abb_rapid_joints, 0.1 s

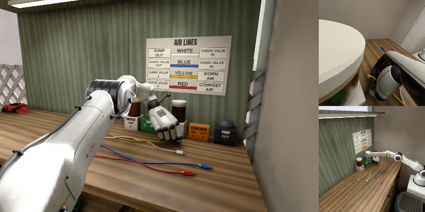R joints -11 58 41 -83 130 105, 763 -35 2, 25 -26 -93, -72 -70 0, 0, tips 24 51 155, 26 79 157, 9 64 89, -14 61 80, -31 59 72. Torso joints 376. Base. Camera 1 -210 329, 93 32 -19, 34 -94 4
MoveAbsJ [-10.9,57.9,40.5,-83.0,130.1,105.2], vmax, fine, tool0;
g_MoveTo 0.0;
Set_thumb [24.1,50.5,154.6];
Set_index [25.9,78.7,156.7];
Set_middle [9.2,64.0,89.5];
Set_ring [-14.2,60.6,79.9];
Set_little [-31.1,59.3,72.5];
Set_torso [376.3];
Set_base [0.0,0.0,0.0];

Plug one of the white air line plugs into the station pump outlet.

MoveAbsJ [-10.8,57.3,39.1,-85.7,134.0,102.1], vmax, fine, tool0;
Set_thumb [26.1,61.5,149.6];
Set_index [27.9,68.7,150.7];
Set_middle [9.2,64.0,88.5];
Set_ring [-14.3,60.9,79.7];
Set_little [-31.0,59.3,72.2];
